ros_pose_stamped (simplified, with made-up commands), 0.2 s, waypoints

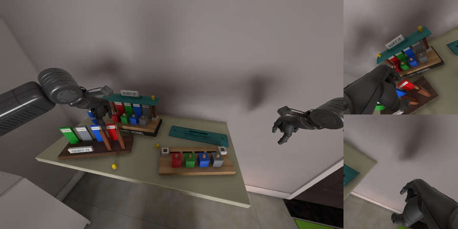R 498 -465 120, 0 0 -100, 95 -31 0, 37, tips 15 11 124, 15 83 126, 6 43 74, -10 40 66, -21 39 59. L 501 292 191, 0 0 -100, -99 -11 0, 35, tips 15 -12 124, 15 -81 125, 6 -44 74, -10 -40 66, -22 -39 59. Base. Camera 119 2 499, 81 2 -58, 3 -100 0
right_pose: {position: {x: 0.4980, y: -0.4652, z: 0.1202}, orientation: {x: -0.808, y: -0.589, z: 0.000, w: 0.001}}
right_gripper: {position: 0.0373}
right_thumb: {thumb_x: 0.0150, thumb_y: 0.0108, thumb_z: 0.1244}
right_index: {index_x: 0.0154, index_y: 0.0828, index_z: 0.1257}
right_middle: {middle_x: 0.0058, middle_y: 0.0434, middle_z: 0.0738}
right_ring: {ring_x: -0.0099, ring_y: 0.0400, ring_z: 0.0658}
right_little: {little_x: -0.0211, little_y: 0.0390, little_z: 0.0594}
left_pose: {position: {x: 0.5015, y: 0.2924, z: 0.1912}, orientation: {x: 0.745, y: -0.668, z: -0.001, w: 0.002}}
left_gripper: {position: 0.0351}
left_thumb: {thumb_x: 0.0149, thumb_y: -0.0121, thumb_z: 0.1244}
left_index: {index_x: 0.0149, index_y: -0.0808, index_z: 0.1253}
left_middle: {middle_x: 0.0061, middle_y: -0.0436, middle_z: 0.0740}
left_ring: {ring_x: -0.0101, ring_y: -0.0400, ring_z: 0.0661}
left_little: {little_x: -0.0217, little_y: -0.0394, little_z: 0.0592}
base: {forward: 0.0000, left: 0.0000, turn_left: 0.000}

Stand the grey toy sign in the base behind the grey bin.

right_pose: {position: {x: 0.4980, y: -0.4652, z: 0.1201}, orientation: {x: -0.808, y: -0.589, z: 0.001, w: 0.002}}
right_gripper: {position: 0.0370}
right_thumb: {thumb_x: 0.0150, thumb_y: 0.0109, thumb_z: 0.1244}
right_index: {index_x: 0.0154, index_y: 0.0830, index_z: 0.1257}
right_middle: {middle_x: 0.0058, middle_y: 0.0434, middle_z: 0.0739}
right_ring: {ring_x: -0.0099, ring_y: 0.0400, ring_z: 0.0659}
right_little: {little_x: -0.0216, little_y: 0.0391, little_z: 0.0597}
left_pose: {position: {x: 0.5107, y: 0.3492, z: 0.1903}, orientation: {x: 0.747, y: -0.665, z: -0.001, w: 0.002}}
left_gripper: {position: 0.0357}
left_thumb: {thumb_x: 0.0150, thumb_y: -0.0121, thumb_z: 0.1244}
left_index: {index_x: 0.0149, index_y: -0.0810, index_z: 0.1253}
left_middle: {middle_x: 0.0061, middle_y: -0.0439, middle_z: 0.0734}
left_ring: {ring_x: -0.0102, ring_y: -0.0402, ring_z: 0.0655}
left_little: {little_x: -0.0215, little_y: -0.0394, little_z: 0.0592}
base: {forward: 0.0000, left: 0.0001, turn_left: 0.000}
